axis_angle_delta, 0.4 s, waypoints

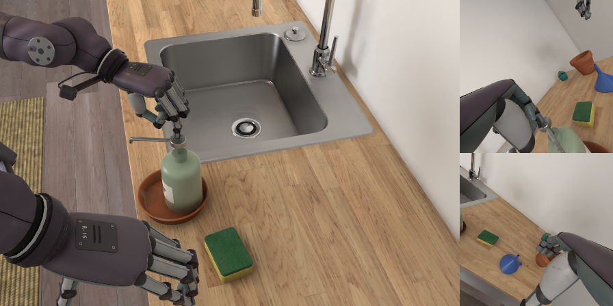R 516 -188 321, 0 0 -100, 100 0 0, 114, tips 15 -24 137, 21 109 141, 4 109 141, -13 110 136, -28 111 118. L 627 184 201, 39 -29 -87, -70 51 -49, 0, tips 22 -47 89, 16 -42 141, 7 -35 80, -9 -33 70, -23 -31 62. Camera 565 -496 837, 17 68 -71, 97 -24 0

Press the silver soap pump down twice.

right position: -0.1 0.0 0.1; rotation: -0.32 -0.89 0.33 0.1
left position: -5.0 3.7 7.6; rotation: 0.86 0.46 0.23 0.3; thumb: -0.1 0.0 0.0; index: -0.1 -0.2 0.1; ring: 0.0 0.0 0.0; little: 0.0 0.0 0.0
